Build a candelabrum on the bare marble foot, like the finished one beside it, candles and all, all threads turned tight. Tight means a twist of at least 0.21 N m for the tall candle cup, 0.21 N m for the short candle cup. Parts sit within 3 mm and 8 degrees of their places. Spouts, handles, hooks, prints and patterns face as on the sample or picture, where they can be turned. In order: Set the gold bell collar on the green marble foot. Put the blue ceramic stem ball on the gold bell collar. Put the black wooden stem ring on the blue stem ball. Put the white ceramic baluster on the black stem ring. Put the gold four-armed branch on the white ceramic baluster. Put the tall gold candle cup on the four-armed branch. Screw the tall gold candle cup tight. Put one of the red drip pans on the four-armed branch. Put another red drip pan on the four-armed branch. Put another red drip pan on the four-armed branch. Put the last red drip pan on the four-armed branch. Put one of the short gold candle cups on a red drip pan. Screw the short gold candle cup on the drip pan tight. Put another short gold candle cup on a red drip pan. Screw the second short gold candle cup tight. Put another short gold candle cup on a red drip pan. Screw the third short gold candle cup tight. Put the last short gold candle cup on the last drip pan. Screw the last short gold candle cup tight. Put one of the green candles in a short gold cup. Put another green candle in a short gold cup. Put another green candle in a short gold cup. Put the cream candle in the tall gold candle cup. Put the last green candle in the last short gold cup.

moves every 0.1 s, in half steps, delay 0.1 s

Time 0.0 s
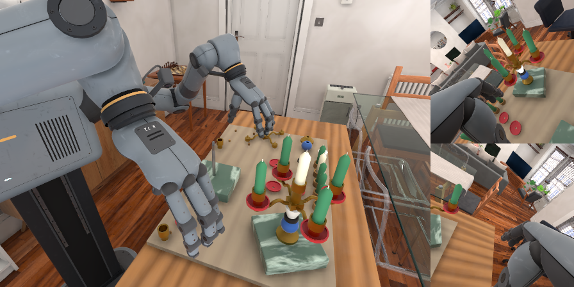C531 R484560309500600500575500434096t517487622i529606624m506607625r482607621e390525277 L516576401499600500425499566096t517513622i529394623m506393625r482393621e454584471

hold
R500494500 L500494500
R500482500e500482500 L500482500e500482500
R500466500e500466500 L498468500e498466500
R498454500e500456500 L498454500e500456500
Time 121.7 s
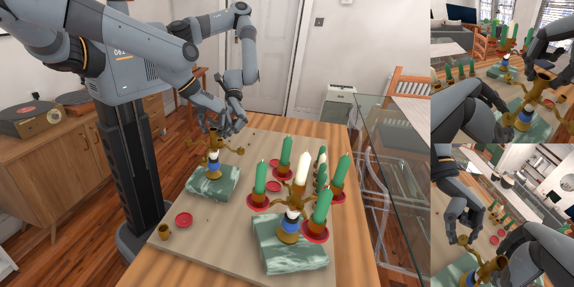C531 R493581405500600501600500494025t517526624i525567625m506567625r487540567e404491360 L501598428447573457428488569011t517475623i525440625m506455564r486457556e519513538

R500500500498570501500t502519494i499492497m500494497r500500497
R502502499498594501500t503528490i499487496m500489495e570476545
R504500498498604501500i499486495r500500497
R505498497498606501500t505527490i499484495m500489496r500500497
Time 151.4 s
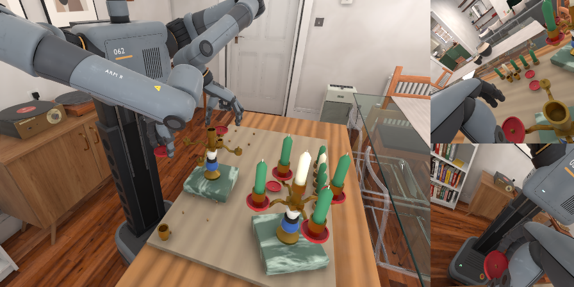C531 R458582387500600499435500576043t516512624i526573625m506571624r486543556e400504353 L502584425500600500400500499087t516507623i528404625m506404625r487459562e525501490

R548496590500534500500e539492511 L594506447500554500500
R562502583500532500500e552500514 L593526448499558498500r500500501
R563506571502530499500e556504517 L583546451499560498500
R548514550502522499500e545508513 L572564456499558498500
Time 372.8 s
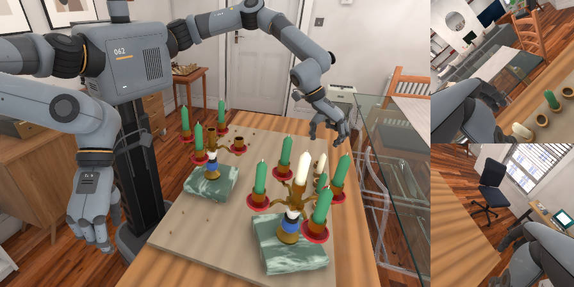C531 R444593322500600500501500400028t516516623i526576625m506543575r487540567e358518354 L585598417500600500413499549053t516488623i527419624m506418624r487460566e528509500

L509522500
L502506499
hold
hold
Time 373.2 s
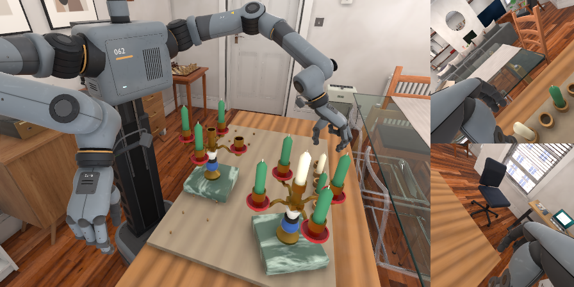C531 R444593322500600500501500400028t516516623i526576625m506543575r487540567e358518354 L587602417500600500413500549053t516488623i527419624m506418624r487460566e529513499

L497524499t501496500i500503500m500503500
L496548497t501491500i499508500m500508500
L496556497t500487500i499512500m500512500e502520477
L498548496t500489500i499511500m500512500
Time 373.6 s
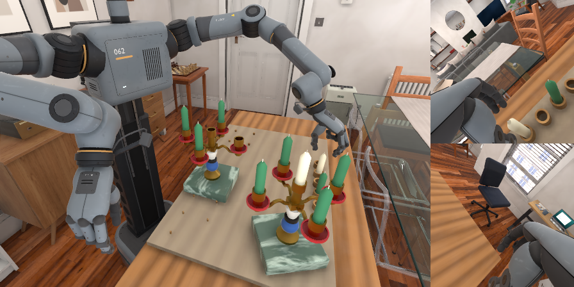C531 R444593322500600500501500400028t516516623i526576625m506543575r487540567e358518354 L587609417500600500413500549043t517483623i526424624m506423624r487460566e529515497

L499532498t500490500i499511500m500512500
L500516500t500491500i499511500m500512500
Lt500491500i500505500m500505500
Lt500493500i500505500m500505500
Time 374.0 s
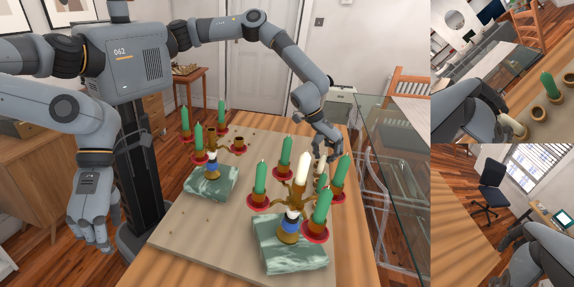C531 R444593322500600500501500400028t516516623i526576625m506543575r487540567e358518354 L586615416500600500413500549017t517471624i525437625m506438625r487460566e530519494

Lt501496499i500504499m500503499
Lt502483493i499512496m500510495r500500498
Lt504471487i499517493m500515492r500500497
hold
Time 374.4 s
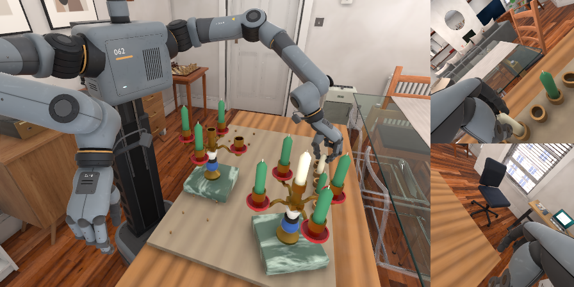C531 R444593322500600500501500400028t516516623i526576625m506543575r487540567e358518354 L586615416500600500413500549013t517469623i525439625m506441624r487460566e530519494

Lt503474490i499516495m500513495r500500497
Lt503479493i499513496m500511496r500500497
L500496500t503480493
L500480500t502481494i499512496m500509496r500500497
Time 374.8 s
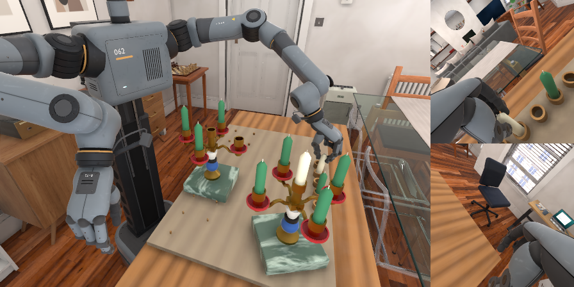C531 R444593322500600500501500400028t516516623i526576625m506543575r487540567e358518354 L586615416500600500413500549012t517468623i525439625m506441624r487459562e530519494

L498460501t502483494i499511496m500508496
L496448502t502485495i499510497m500507497r500499497
L489438501t502486496i499509497
L465428498500498500500m500506497r500499498
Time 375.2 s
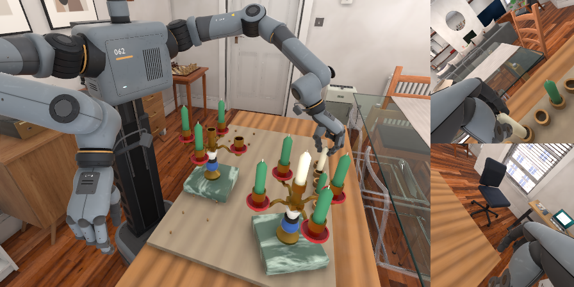C531 R444593322500600500501500400028t516516623i526576625m506543575r487540567e358518354 L586607416500600500413500549012t517469623i525439625m506441624r487459559e529515496

L445420494t501484495m500507497r500499498
L438416493
L436416494t502481494i499511497m500508497r500499499e481444523
L434416493501498502500t502479493i499512496m500509496
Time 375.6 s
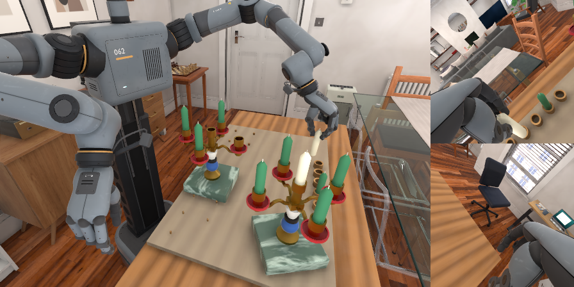C531 R444593322500600500501500400028t516516623i526576625m506543575r487540567e358518354 L575589415501600499412501548012t517469623i525440625m506441624r486458556e527504502

L436418494t503477492i499513495m500510495
L436418494t503478492
L434418493500498500500t503479493i499512496
L428422492
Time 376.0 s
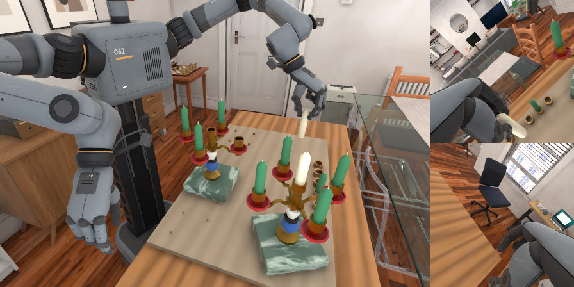C531 R444593322500600500501500400028t516516623i526576625m506543575r487540567e358518354 L561571414501600499412501547012t516469623i525440625m506442624r486457556e522494508

L422430493501498502500
L412444491
L407458489t502480493m500508496e478466493
L402474487
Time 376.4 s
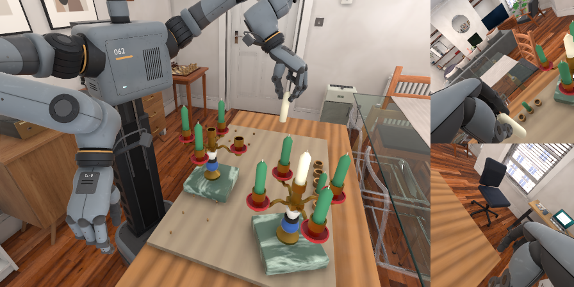C531 R444593322500600500501500400028t516516623i526576625m506543575r487540567e358518354 L543557412500600499411501546012t517469623i525440625m506442624r486457556e518487511

L397484487501498502500t502481494i499511496m500508497
L395494488t502487496i499508497m500505498
L395498488t502485496i499509497m500506498
L398500489500498500500t502484495i499510496m500507497
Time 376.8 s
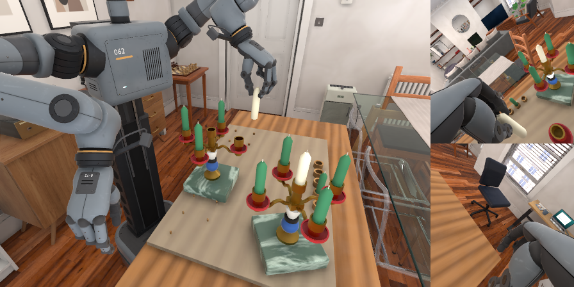C531 R444593322500600500501500400028t516516623i526576625m506543575r487540567e358518354 L521554409500600499411501545012t517469623i525440625m506441624r486457556e514481506

L398502489t502481494i499511496m500508496e474470453
L398502489e470470450
L405502490e470476450
L431512493t503480493i499511496m500508496
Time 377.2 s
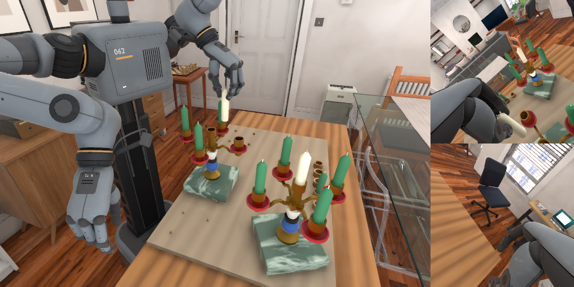C531 R444593322500600500501500400028t516516623i526576625m506543575r487540567e358518354 L499554407501600499410501544012t517469623i525440625m506442624r486457556e509474497

L464520496501500502500
L488516499t502482494i499510496m500507497
L498506501t502486496i499509497m500505498
Lm500506498
